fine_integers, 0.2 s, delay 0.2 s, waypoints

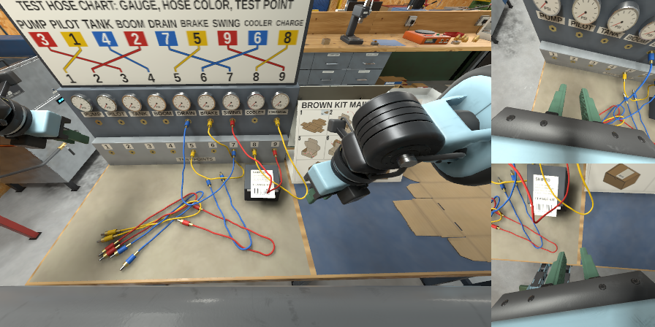R 356 -163 217, 20 7 -98, 29 -96 -1, 27. L 500 438 260, 57 1 -82, 0 -100 -1, 27. Base. Head 0 47. Camera 143 -3 549, 68 0 -73, 0 -100 0
35561,-16295,21655,-30514,-4585,-3201,2742,50037,43784,26011,-29908,50,-9292,2657,0,0,0,3,8193

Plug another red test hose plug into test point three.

35560,-16095,21692,-30533,-4586,-3202,2840,50025,43993,25926,-29926,42,-9297,2657,-193,1562,0,-9,8047
